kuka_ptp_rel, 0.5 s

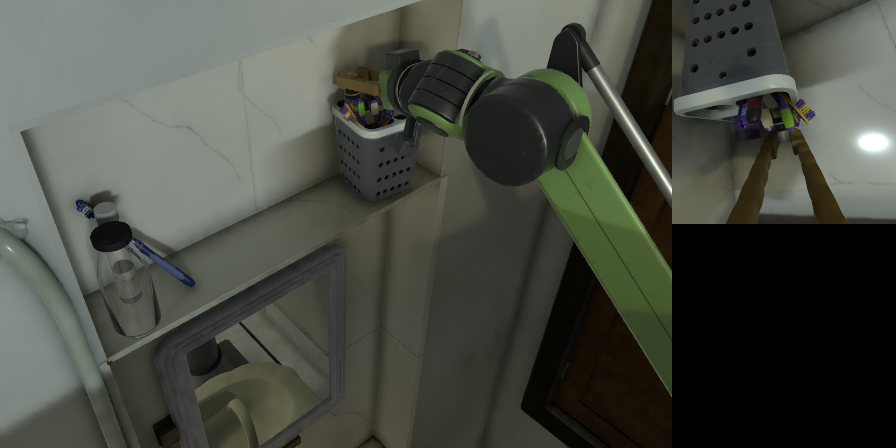R joints -4 6 48 -44 26 46, 786 -27 1919, 91 -24 -33, 25 97 -2, 16. Torso joints 382. Camera 159 537 2328, 59 -50 -63, -64 -77 0

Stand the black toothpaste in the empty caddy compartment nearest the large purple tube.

PTP_REL {A1 -1.88, A2 -2.48, A3 3.70, A4 -13.36, A5 1.62, A6 13.00}
GRIP(26.5)
